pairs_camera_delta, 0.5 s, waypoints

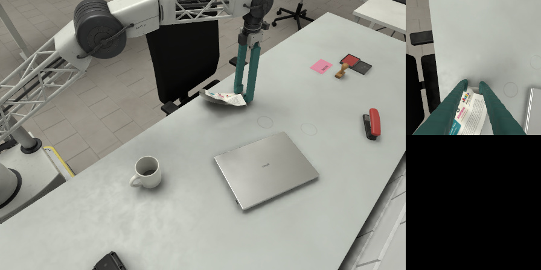R 191 -201 1116, 3 63 77, 49 66 -56, 49. Camera 1535, 4 -61 -79

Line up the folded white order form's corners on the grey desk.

position x=-5 y=+3 z=+4 rotation rx=-0.8 ry=+4.1 rz=+5.8 grip=-5
